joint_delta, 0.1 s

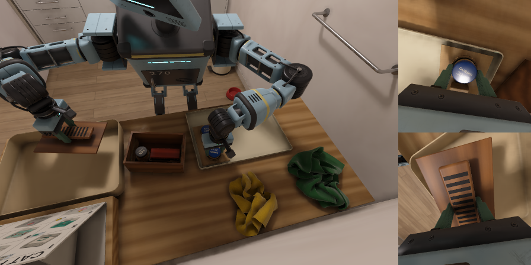R joints 118 77 -70 122 97 -103 -38, 411 -377 942, 2 1 -100, 99 -11 2, 50. L joints 126 39 -100 110 -89 82 -102, 481 159 837, 0 0 -100, 12 -99 0, 53. Torso joints 337. Base. Camera 815 31 1519, -53 9 -84, 11 99 4

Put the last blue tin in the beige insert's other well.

R499500499500499501500490 L492499497499492494501514 T501
